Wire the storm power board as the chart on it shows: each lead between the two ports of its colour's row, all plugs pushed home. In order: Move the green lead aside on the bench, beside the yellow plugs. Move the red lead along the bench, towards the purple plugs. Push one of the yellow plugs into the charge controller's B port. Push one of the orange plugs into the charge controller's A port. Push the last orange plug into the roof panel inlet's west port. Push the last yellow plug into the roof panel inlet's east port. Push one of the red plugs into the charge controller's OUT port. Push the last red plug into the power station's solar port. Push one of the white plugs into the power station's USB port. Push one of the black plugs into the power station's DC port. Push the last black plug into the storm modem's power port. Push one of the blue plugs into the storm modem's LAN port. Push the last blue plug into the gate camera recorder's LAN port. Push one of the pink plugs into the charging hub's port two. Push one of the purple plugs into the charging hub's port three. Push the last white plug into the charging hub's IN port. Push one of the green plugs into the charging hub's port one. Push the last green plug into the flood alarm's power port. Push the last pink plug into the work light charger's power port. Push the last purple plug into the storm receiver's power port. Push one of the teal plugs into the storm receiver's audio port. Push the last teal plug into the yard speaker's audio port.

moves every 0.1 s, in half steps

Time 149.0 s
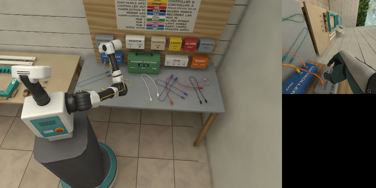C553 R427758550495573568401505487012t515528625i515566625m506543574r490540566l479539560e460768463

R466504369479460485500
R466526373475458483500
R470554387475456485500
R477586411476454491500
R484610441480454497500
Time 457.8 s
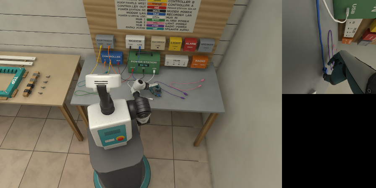C553 R540832504565563457557498582018t515523625i516571626m506543574r490540566l479539560e504804426

R510490512
R510490512
R508490512
R508492512
R508494512
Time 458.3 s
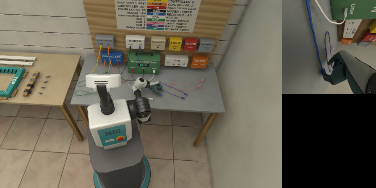C553 R543830507565563457557498582018t515523625i516571626m506543574r490540566l479539560e505802429

R508492510
R504486506
R500478500
R492474492504500504500
R484474482508500510500
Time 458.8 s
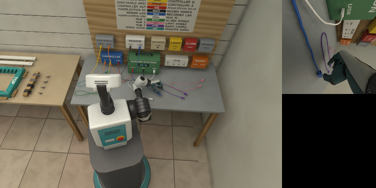C553 R544828509564563457557498582018t515523625i516571626m506543574r490540566l479539560e506802430

R478474478510500514500
R480474478512500516500
R488476484514500520500
R498476490518500524500
R504478496520500528500
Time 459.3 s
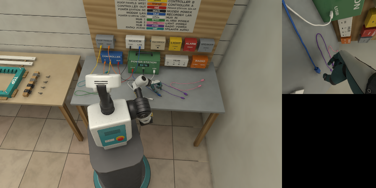C553 R540823505554576464557497582018t515523625i516571626m506543574r490540566l479539560e510803425

R504480496518500526500
R500484496512500518500
hold
hold
hold
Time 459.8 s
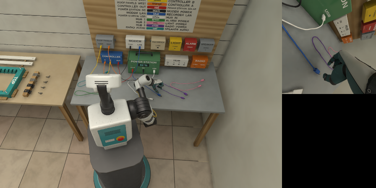C553 R540820505542587473557498582018t515523625i516571626m506543574r490540566l479539560e516803423

hold
hold
R496506496494500486500t500504499i500498499
R492514496488502474500t500508499i500493499m500500499r500500499l500501499
R488520494485502468500t500503500i500498500m500501500r500500501l500501500
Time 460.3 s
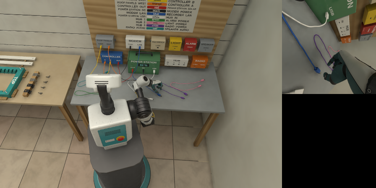C553 R540822504551580468558496581012t515528624i516567625m506543574r490540565l478539559e512804423

R488518496485502466500t500506499i500495499m500500499r500500499l500500499
R490520494483502466500t500498500i500502500m500500501r500500501l501500501
R490518494485502468500t500503499i500496499m500499500r500500499l501500500
R494512496490502480500t501507498i501492498m500500497r500500497l500501498
Rt501512497i501488497m500500497l500500497
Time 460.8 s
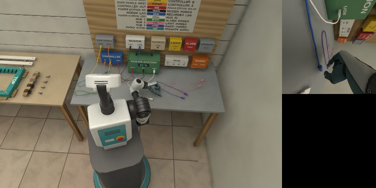C553 R538826503567562459558491581003t516534623i516561623m506543572r490540564l479540558e502804425

Rt500496501i499505501m500500501r500500501l500500501
Ri498508502m500500502r500500502l500500502
Rm500500502l500500502
Rm500500501r500500501
Ri500500501
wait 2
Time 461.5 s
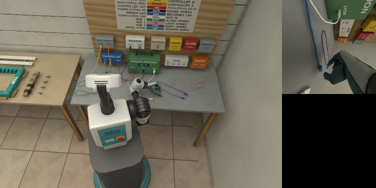C553 R538826503567562459558492581012t515528624i515567626m506543574r490540566l478539559e502804425

R500506496504500506500t500499501i500501500
R500516496506500510500t500499500
R500524496502500504500
R496528498496500494500
R496526500494500492500
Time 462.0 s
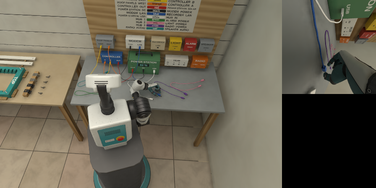C553 R539831503566563459558492581013t515527624i515567626m506543574r490540566l478539559e503804424

R496518500
R500508500
hold
Rt502499501
Rt502504501i500494500
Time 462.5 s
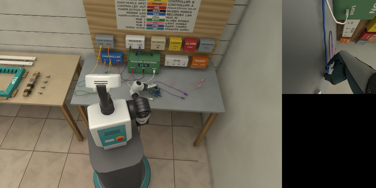C553 R538834503567562458558492581013t513527624i515567626m506543574r490540566l478539559e502804425

hold
R500500496t502505500i500494500
Rt503507500i501493500
Ri501494500
Rt503506500i501493500
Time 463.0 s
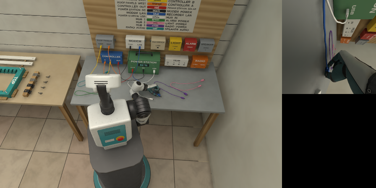C553 R538834503567562458558492581004t512532625i516558626m506543574r490540566l478539559e502804424

Rt503503499
Rt503509498i501491497m500500499r500500499
Rt503515495i502486494m500500497r500500497l500500497
Rt504520493i503482492l501500497
Rm500500497r500500497
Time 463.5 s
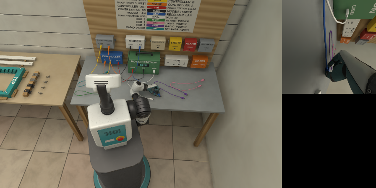C553 R539834503567562459558492581001t513534624i516556626m506543571r490540563l479539557e502804424

Ri504481493m500500497r500500497l501501498
Rm500500497l501501498
R498500498500500500500i503481492m500500497r500500497l500500498
Rm500500497r500500497l500500498
hold
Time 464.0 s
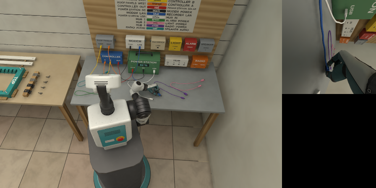C553 R539833503568561459558491581000t511536624i519556626m506543567r490540559l479540554e502804425

Rm500500497r500501498l500501498
hold
R498502496
R498496496m500501498r499501499l500501499
R500486496
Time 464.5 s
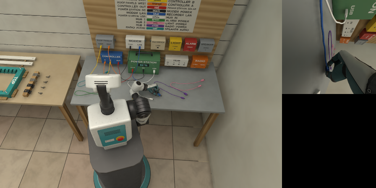C553 R538833503567561459558492581000t511535624i519556626m506544564r490541557l478541552e502804424

R502478494
R506470492t505512497i499487495m500501499r500501499l500500499
R512466488t504508499i498491497
R516464486t504508498i499491497r500501499
R510474490m500500501r500501500
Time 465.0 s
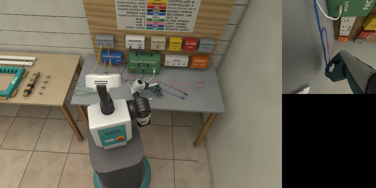C553 R541826501567562459558492581002t512534625i516557626m506545562r490542556l478542551e505805423

Rt502510497l501500501
hold
hold
Rt501510497
R500496498
